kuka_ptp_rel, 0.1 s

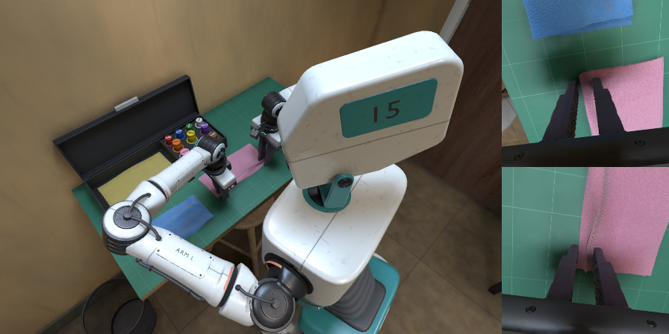R joints 106 58 -102 127 -85 81 -11, 373 -202 795, 7 7 -99, 98 -18 6, 21. L joints 109 17 -106 105 -76 71 -17, 401 -1 795, 4 -10 -99, 98 -18 6, 21. Torso joints 199. Base. Camera -23 369 1646, 38 -48 -79, -79 -61 -2

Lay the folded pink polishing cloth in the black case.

R: PTP_REL {A1 0.03, A2 -0.20, A3 -0.04, A4 -0.01, A5 -0.35, A6 0.06, A7 0.20}
R: GRIP(19.3)
L: PTP_REL {A1 0.04, A2 -0.13, A3 -0.06, A4 -0.09, A5 -0.25, A6 -0.07, A7 0.09}
L: GRIP(19.4)
